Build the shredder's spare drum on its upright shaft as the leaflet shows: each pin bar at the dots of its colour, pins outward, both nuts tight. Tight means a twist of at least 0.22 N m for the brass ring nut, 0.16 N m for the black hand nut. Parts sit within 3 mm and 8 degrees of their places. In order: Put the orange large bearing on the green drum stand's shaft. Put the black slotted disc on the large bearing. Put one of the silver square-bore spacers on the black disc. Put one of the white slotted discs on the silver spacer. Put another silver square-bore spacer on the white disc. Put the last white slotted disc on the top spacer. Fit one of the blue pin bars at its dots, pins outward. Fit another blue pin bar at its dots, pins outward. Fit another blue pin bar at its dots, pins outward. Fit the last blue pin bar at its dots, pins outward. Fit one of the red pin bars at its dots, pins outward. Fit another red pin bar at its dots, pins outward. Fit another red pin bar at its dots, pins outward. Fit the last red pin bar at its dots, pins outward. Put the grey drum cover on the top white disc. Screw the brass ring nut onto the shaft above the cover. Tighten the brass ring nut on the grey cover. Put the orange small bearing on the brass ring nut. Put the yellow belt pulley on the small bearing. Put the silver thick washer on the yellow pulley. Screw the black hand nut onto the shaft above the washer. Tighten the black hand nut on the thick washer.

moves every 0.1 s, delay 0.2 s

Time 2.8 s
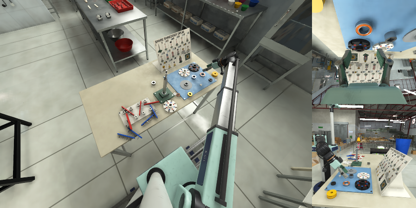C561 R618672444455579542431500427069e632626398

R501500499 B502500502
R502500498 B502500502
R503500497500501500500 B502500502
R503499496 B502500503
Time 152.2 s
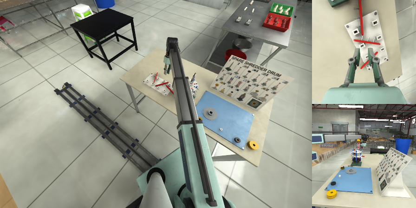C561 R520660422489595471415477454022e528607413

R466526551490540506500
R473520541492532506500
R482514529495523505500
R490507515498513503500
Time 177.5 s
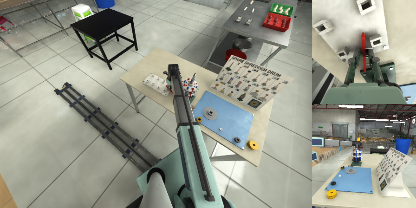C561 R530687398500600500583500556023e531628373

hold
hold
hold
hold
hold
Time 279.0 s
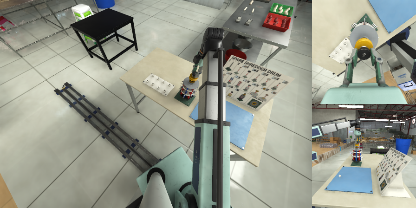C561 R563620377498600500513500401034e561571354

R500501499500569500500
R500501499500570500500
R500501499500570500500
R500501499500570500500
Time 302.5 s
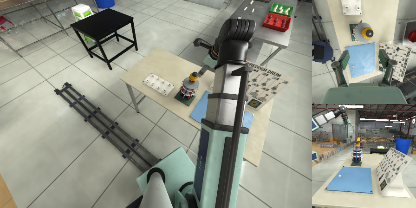C561 R560591356504593537560468573080e555551314

done
